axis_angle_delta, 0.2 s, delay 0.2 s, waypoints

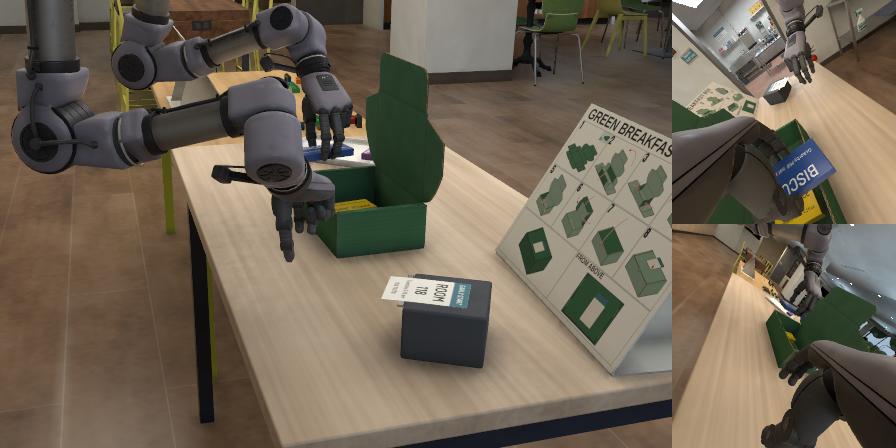R 324 -133 904, 2 17 -98, 8 98 17, 62, tips 15 8 125, 24 85 126, 5 85 126, -11 40 66, -27 37 59. L 291 200 952, 0 0 -100, -63 78 0, 46, tips 15 -15 124, 23 -76 125, 5 -76 125, -12 -43 56, -28 -40 51. Base. Camera 581 -1209 1345, -17 92 -35, 98 19 1

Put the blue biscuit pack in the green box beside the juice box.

right position: 0.0 0.0 0.0; rotation: -0.89 0.29 0.34 0.7; gripper: 6.2; thumb: 0.1 0.0 0.0; index: 0.0 -0.1 0.0; middle: 0.0 0.0 0.0; ring: 0.0 0.0 0.0; little: 0.0 0.0 0.0
left position: 7.7 -3.6 -3.8; rotation: 0.45 0.49 -0.75 0.4; gripper: 3.1; thumb: 0.1 -1.3 -0.2; index: -0.1 0.7 -0.1; middle: 0.0 0.7 -0.2; ring: 0.0 0.0 0.0; little: 0.0 0.0 0.0
base: 0.1 0.0 0.0
